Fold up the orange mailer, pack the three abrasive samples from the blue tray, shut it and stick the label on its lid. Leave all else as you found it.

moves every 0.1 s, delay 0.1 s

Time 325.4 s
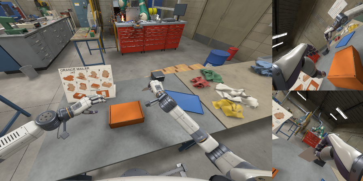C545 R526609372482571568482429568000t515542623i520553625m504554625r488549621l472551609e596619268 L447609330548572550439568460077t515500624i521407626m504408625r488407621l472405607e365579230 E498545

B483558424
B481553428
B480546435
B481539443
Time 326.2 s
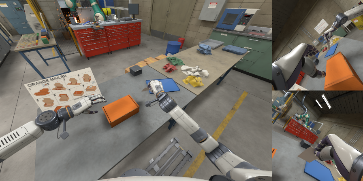C545 R527609372482571568482429568000t515542623i520552625m504554625r488549621l472551609e596619266 L447609330548572550439568460077t515500624i521407626m504408625r488407621l472405607e364579231 E498545

hold
hold
hold
hold
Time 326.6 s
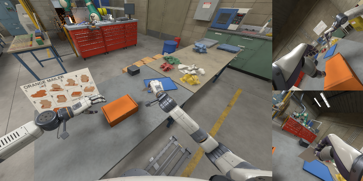C545 R526609372482571568482429568000t515542623i520552625m504554625r488549621l472551609e596619267 L447609330548572550439568460077t515500624i521407626m504408625r488407621l472405607e365579229 E498545

hold
hold
hold
R497500499500499500500 L499502500499500501500
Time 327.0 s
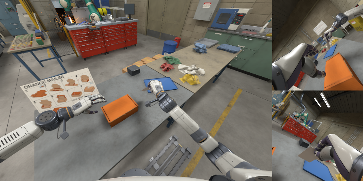C545 R526609372482571569482429568000t515542623i520552625m504554625r488549621l472551609e596619268 L447609330548572550439568460077t515500624i521407626m504408625r488407621l472405607e365579230 E498545

R481500492500496500500 L491513498494498504500
R463499485500492500500 L483526495489496508500
R452499481500490500500 L477534494485495510500
R450499480500489500500 L476536493485495510500
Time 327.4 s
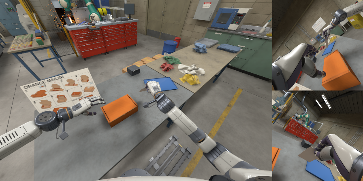C545 R522609370480571568480429568000t515542623i520552625m504554625r488549621l472551609e593620268 L445612329545576547437564456077t515500624i521407626m504408625r488407621l472405607e363574231 E498545

R452500481500489500500e484503509 L476535494485495510500
R452500481500489500500e483502511 L477536493485495511500
R451500481500489501500e481502511 L476535494485495511500
R451500480500489501500e479503510 L477534494485495510500
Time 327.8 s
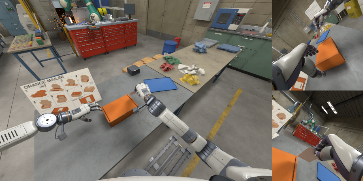C545 R500609362470571564469429563000t515542623i520552625m504554625r488549621l472551609e586622272 L434629326528591531433541439077t515500624i521407626m504408625r488407621l472405607e361563236 E498545

R451499480500489500500e478502510 L484523496490497507500
R455499482499490500500
R470499488500493500500 L499501499499500501500
R488500495
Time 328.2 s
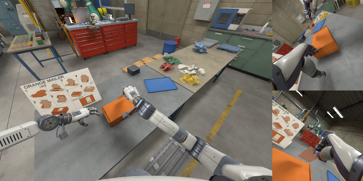C545 R483609355462571559461429559000t515542623i520552625m504554625r488549621l472551609e578623276 L428638324518597519432526431077t515500624i521407626m504408625r488407621l472405607e361563237 E498545

R499500499500499500500
hold
hold
Lt504497501i500497499m500499500
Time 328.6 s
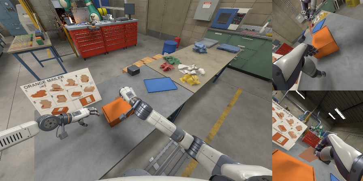C545 R477609353459571557459429557000t515542623i520552625m504554625r488549621l472551609e576623277 L428638323518597518432525431077t515500624i521407626m504408625r488407621l472405607e361564237 E498545

Lt532478500i501483495m500489501r500496500
Lt554452487i503469488m500470497r499486498l498495498
Lt552429468i504461479m501456489r497467491l494488493
Lt518421454i504467477m501453478r496461483l489476482
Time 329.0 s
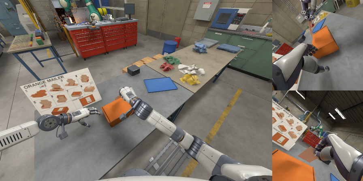C545 R477609353459571557459429557000t515542623i520552625m504554625r488549621l472551609e576623277 L428638323518597518432526431073t546482624i522391621m504395626r487402621l472404607e361564237 E498545

Lt488438461m501473484r496469483l490476479
Lm500487490r498484488l493483484
Li501496496m500494494r499492493
Lt494496499r499495495
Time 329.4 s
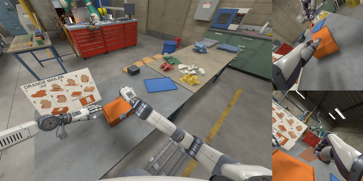C545 R477609353459571557459429557000t515542623i520552625m504554625r488549621l472551609e576623277 L428638323518597518432526431030t562400576i526358599m504352607r483362604l462381590e361563237 E498545

R498505501 Li500499499r500496496
R494514502 Lr500497497
R493521501 Lt501500500
R497522499 Lt501500499
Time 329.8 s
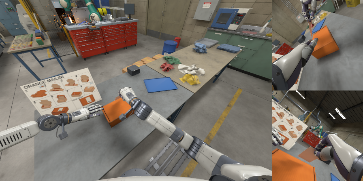C545 R476611353459571557459429557000t515542623i520552625m504554625r488549621l472551609e575624276 L428638323518597518432526431030t556396575i527357597m504347602r483356598l461380589e361563237 E498545

R502520495
R506517492 Lt501500500
R507515490 Lt499500500
R508514490
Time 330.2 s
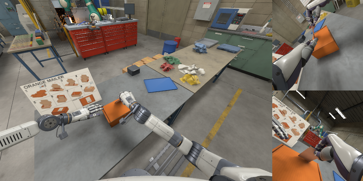C545 R476619351459571557459429557000t515542623i520552625m504554625r488549621l472551609e575626270 L428638323518597518432526431030t557396574i527357597m504347602r483355597l461380589e361563237 E498545

R507514490
R507515491 Lt495498500
R506516492 L507502506t497499500
R506516493 L521507517501500499500t499499500
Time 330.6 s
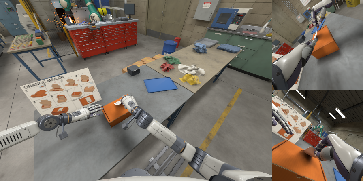C545 R479624348459571557459429557000t515542623i520552625m504554625r488549621l472551609e578628264 L428638323518597518432526431030t556397574i527357597m504347602r483355597l461380589e361563237 E498545

R505516493 L533511526t502501500
R505518494e503503486 L538512530501499499500
R504518494e502503487 L537512529502499499500
R504517495e501503487 L534512527502500498500
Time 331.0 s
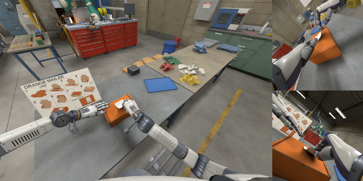C545 R481630345459571557458429557000t515542623i520552625m504554625r488549621l472551609e579630258 L437641330519596519432527431029t555396574i527357597m504347602r483355597l461380589e365577245 E498545

R503514496t501510497i500490496e499503489 L529515522502500498500
Re499502494 L523517518503500498500
L516519512503500498500
R500500500t501512495r500498499l500499500 L511518508503500498500
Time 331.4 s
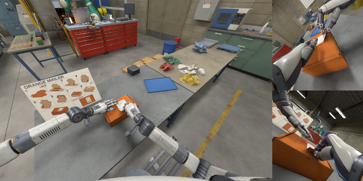C545 R482636343459571557458429557000t516541624i521552625m504553624r488551621l472551609e579631254 L451647341521595522434531432029t556396574i527357597m504347602r483355597l461380589e373591253 E498545

L506515504502500498500
L503512502
L501510501
L500510500
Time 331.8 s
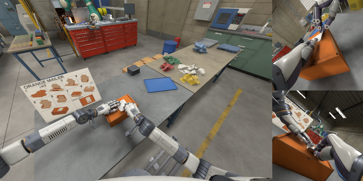C545 R482636343459571558458429557000t516541624i521552625m504552624r488551621l472550609e579631254 L454653343524594524434534433029t556396574i527357597m504347602r483355597l461380589e376595255 E498545

L499509499
L499508499l500498497
Lr500501502
Lm500503504l500498497
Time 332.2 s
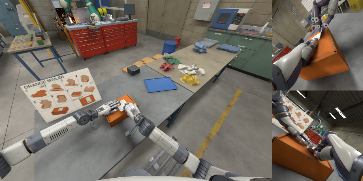C545 R482636343459571558458429557000t516541624i521552625m504552624r488550621l472550609e579631254 L454655344525593526435536433031t556396574i527356596m505345599r483354596l460378587e377596255 E498545

Li500502502m500504504r500502503l499498497
Rt500510497i500493498m500499500 Lm500504505r499501501
Rt500503499i500498499r500499500 Ll499498497
Rt500499500i500501500m500501500r500501500l500501500 Li500502503m499505506l499498496
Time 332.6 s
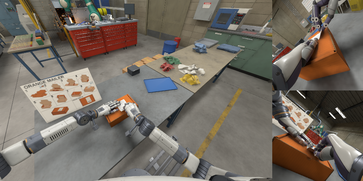C545 R482636343459571558458429557000t516541624i521552625m504553624r488550621l472550609e579631254 L454655344525593527435537434031t556396574i527356595m505345599r482354596l460378586e377596255 E498545

Rt500497500i500504500m500503500r500503500l500504500 Li500503503r500502502l500498496
Rt500495500i500505500m500506500r500505500l500505500 Lr500503503l499498495
Rt500493500i500508500m500507500r500509500l500512500 Li501503503r500503504l499497494
Rt499493500m500506501r500508500l500509500 Lm500506506r500504504l500498497
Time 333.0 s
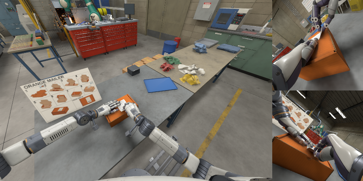C545 R482636343459571557458429557003t516538624i521555625m504555624r488553621l473553609e579631254 L454655344525593527435537434031t556396574i526356596m504345600r482354596l460377586e377596255 E498545

Rt499494500r500506501 Li501503504m500506507l500499499
Rt499495500l500504500 Lm500507507r500503503l500499499
R503499496 Lr500503504
R506499492t499498500 Lm500507507r500504504
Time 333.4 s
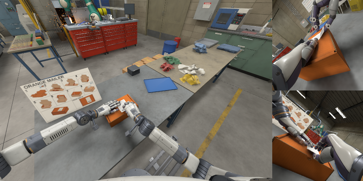C545 R482636343459571557459429557016t515531624i521561625m504561625r488561622l473562609e579631254 L454655344525593527435537434030t556396574i527356596m504345601r482355596l460376584e377596255 E498545

R509498489t499499500
R509497488t499500500 Lm498507508r499504504
R510495488t500502500 Li498503503m497507508r498504505
R509493488t500503500 Li498503503m497507508r498504505
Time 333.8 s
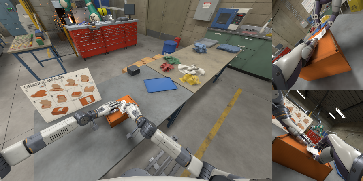C545 R484636340459571558459429557017t515529624i521561625m504561625r488562622l472564609e581631251 L455655344526593527434537434030t556396574i529357597m507346601r484355597l460375583e376595255 E498545

R510483486 Lm496507508r498503504
R513474483e520493498 Li498502502
R515464480e523490501 Li498502502m496507507
R515463480e522490502 Li498502502m496506507r498502502
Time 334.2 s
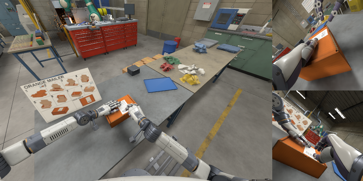C545 R489629334459571558459429557014t515532624i521561625m504561625r488562622l472564609e587629248 L455655344526593527434537434029t556396574i527357597m506346602r483355598l460375583e376595255 E498545

R510474487e514494502 Lr498503503
Re506498501
R500499501 Li499502503m496506506r498503503
Lm496507507
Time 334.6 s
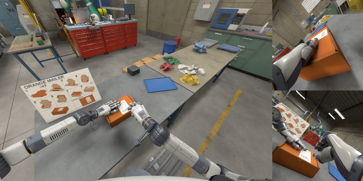C545 R493619328459571558459429557014t515532624i521561625m504561625r488562622l472564609e593626249 L454655344526593527434537435030t556396574i526357597m505346602r482355598l460375583e376595255 E498545

Li499502502m496507506
Lm496506505r499503503
Li500502502m497507506
R499501503 Lm497507507
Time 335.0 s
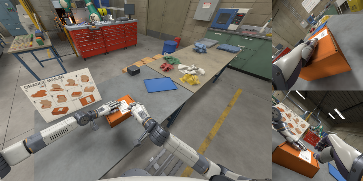C545 R493619328459571558459429557014t515532624i521561625m504561625r488562622l472564609e593626249 L455655344526593527434537435029t556396574i526357597m504346601r482355598l460375583e376595255 E498545

Lm497507507r499503503
Lm497506507
Li500502502
R499501501 Lm497507507
Lm497508508r499503503
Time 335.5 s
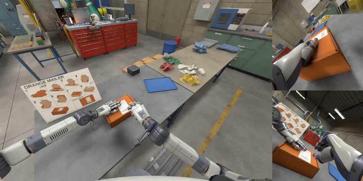C545 R493619328459571558459429557014t515532624i521561625m504561625r488562622l472564609e593626249 L455655344526593527434537435030t556396574i526357597m504346601r482355597l460375583e376595255 E498545

L497502501i500501502
L497493500m498508509
L500487499r500503503
L506484496i501500500r500500501
L515487491i501499498m499504504r501498498
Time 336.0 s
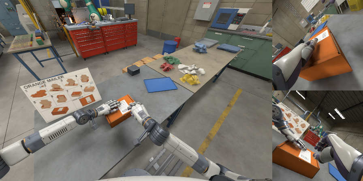C545 R493619328459571557458429557014t515532624i521561625m504561625r488562622l472564609e593626249 L454652343524594525434535434027t556396574i526358599m503352607r481358600l460375583e376595254 E498545

L522489488m501496495r501497497
L524493485m502493493
L523497482m502493492
L519502481
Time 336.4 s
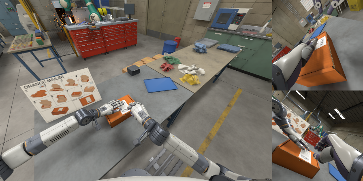C545 R493619328459571557459429557014t515532624i521561625m504561625r488562622l472564609e593626249 L462648339524594524434534433027t556396574i527357597m503351606r482355598l460375583e378599253 E498545

L514506483
L509510487
L504513493
L502513498
